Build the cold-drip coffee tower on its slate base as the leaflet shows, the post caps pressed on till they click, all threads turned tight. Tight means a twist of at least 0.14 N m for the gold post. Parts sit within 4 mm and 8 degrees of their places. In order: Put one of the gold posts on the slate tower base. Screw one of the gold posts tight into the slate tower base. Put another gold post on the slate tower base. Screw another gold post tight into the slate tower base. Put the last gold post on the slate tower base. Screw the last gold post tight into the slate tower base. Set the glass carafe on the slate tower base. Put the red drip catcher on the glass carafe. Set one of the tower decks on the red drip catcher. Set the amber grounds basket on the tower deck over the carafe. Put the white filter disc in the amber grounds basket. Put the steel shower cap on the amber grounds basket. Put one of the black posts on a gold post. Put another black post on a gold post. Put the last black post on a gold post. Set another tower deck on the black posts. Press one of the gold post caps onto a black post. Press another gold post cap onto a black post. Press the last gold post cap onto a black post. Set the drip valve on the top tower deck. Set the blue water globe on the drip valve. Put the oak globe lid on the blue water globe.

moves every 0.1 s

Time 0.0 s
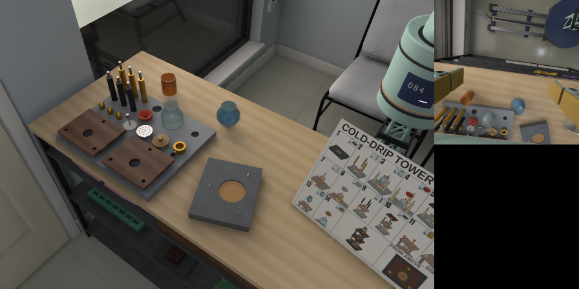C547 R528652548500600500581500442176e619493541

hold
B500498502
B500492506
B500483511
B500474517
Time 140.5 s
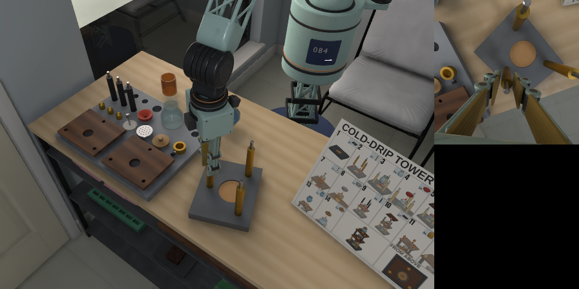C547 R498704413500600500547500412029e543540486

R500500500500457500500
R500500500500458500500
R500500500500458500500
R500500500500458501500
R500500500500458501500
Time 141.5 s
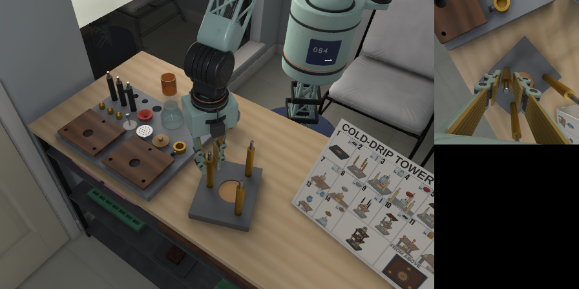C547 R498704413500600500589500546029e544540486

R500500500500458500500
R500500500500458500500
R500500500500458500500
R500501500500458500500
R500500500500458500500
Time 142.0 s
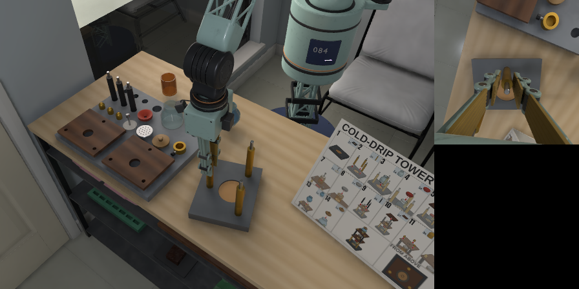C547 R498705413500600500532500595029e544540486

R500499500500458500500
R500500500500457500500
R500500500500457500500
R500500500500463500500
R500500500500479500500
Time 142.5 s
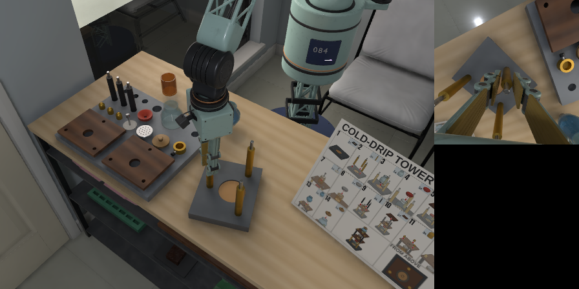C547 R497704413500600500458500591029e544540486

R500500500500493500500
hold
R500500500500500500471
hold
hold
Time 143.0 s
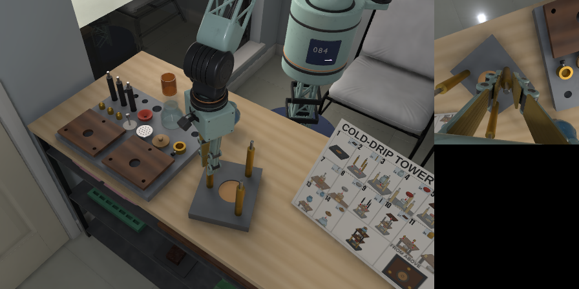C547 R498704413500600500452500588022e544540486

hold
R500500500500506500500
R500500500500521500500
R500500500500535500500
R500500500500542500500
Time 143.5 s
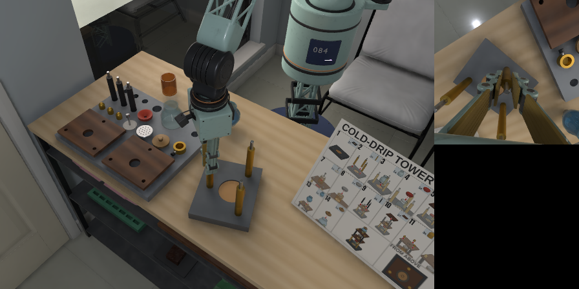C547 R498704413500600500478500598021e544540486

R500500500500543500500
R500500500500542500500
R500500500500542500500
R500500500500542500500
R500500500500542500500
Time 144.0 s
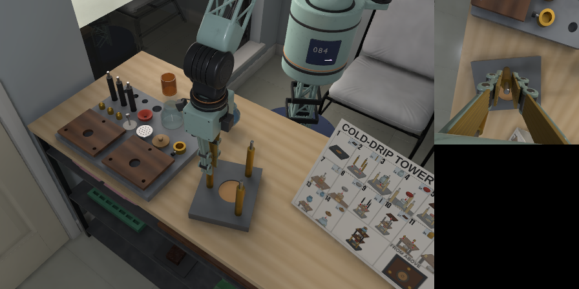C547 R498704413500600500553500585021e544540486

R500500500500542500500
R500500500500543500500
R500500500500543500500
R500500500500542500500
R500500500500542500500
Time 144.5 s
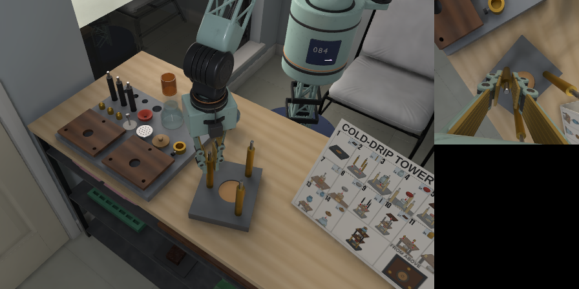C547 R498704413500600500597500524021e543540486

R500500499500542500500
R500500499500542500500
R500500500500542500500
R500500500500543501500
R500500500500543501500
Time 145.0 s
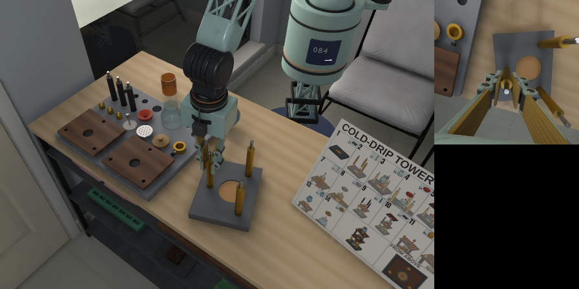C547 R498705413500600500586500449021e544540486

R500500500500542500500
R499500500500542500500
R500500500500543500500
R500500500500543500500
R500500500500542500500
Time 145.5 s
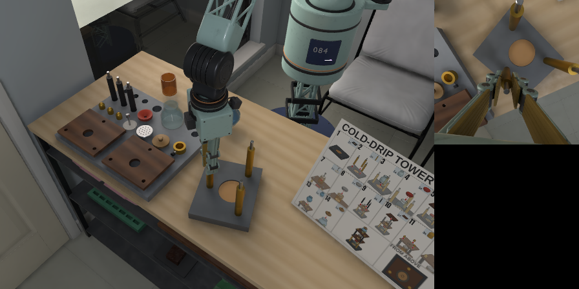C547 R498705413500600500526500403021e543540486

R500500500500542500500
R500500500500542501500
R499500500500542500500
R499500500500543500500
R499500500500543500500
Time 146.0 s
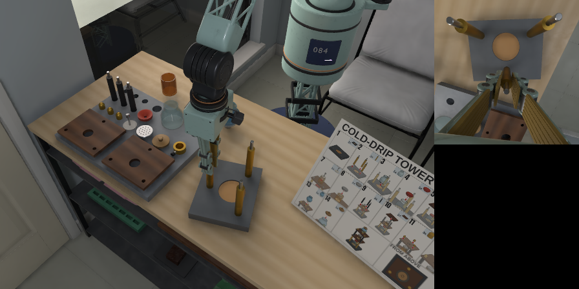C547 R498705413500600500452500412021e543540486

R500500500500543501500
R500500500500543501500
R500500500500543500500
R500500499499543500500
R500500499499543500500
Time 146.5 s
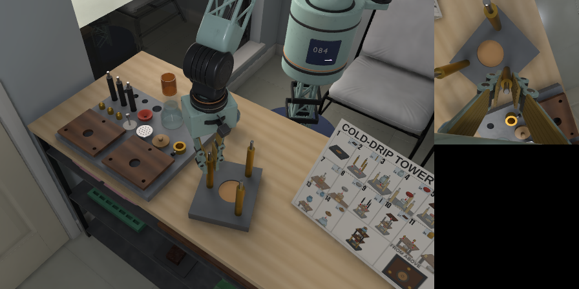C547 R498705413500600500404500470021e543540486

R500500500500536500500
R500500500500520500500
hold
R500500500
hold
